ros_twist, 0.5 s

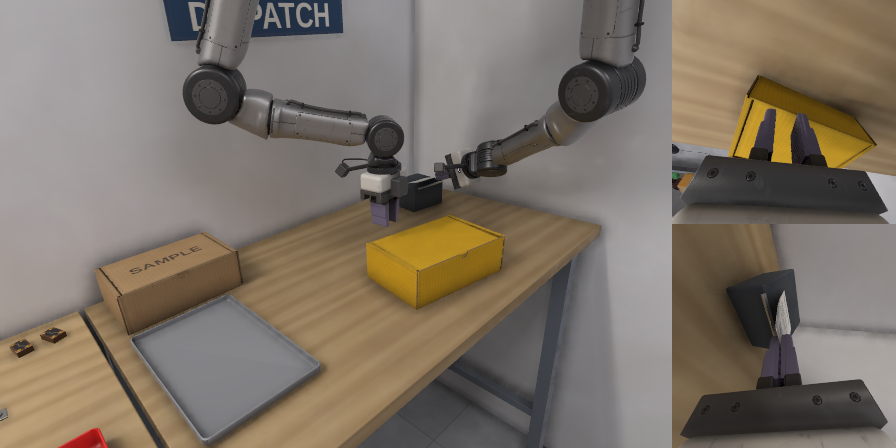R 445 -68 965, 69 59 -42, 32 27 91, 0. L 106 90 978, 0 0 -100, 81 -59 0, 22. Base. Camera -725 72 1321, 91 14 -39, 12 -99 -6

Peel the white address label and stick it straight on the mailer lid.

right_twist: {linear: {x: -0.030, y: -0.023, z: 0.066}, angular: {x: 0.00, y: 0.00, z: 0.00}}
right_gripper: {position: 0.000}
left_twist: {linear: {x: 0.000, y: 0.000, z: 0.000}, angular: {x: 0.00, y: 0.00, z: 0.00}}
left_gripper: {position: 0.022}
cmd_vel: {linear: {x: 0.000, y: 0.000}, angular: {z: 0.000}}
